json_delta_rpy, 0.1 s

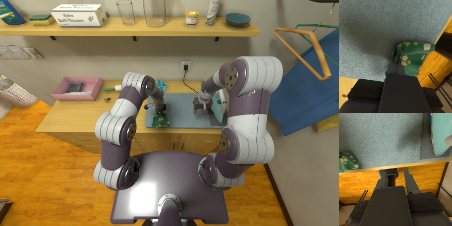R 407 -188 1071, 1 0 -100, 5 -100 0, 46. L 464 71 939, -4 -1 -100, -100 -9 4, 4. Base. Head 0 57. Camera 13 -1 1677, 54 0 -84, 0 -100 0

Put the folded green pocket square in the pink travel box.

{"left": {"position": {"x": -1.8, "y": 0.4, "z": 7.0}, "rotation": {"roll": 0.0, "pitch": -0.9, "yaw": 0.0}, "grip": 0.06}}
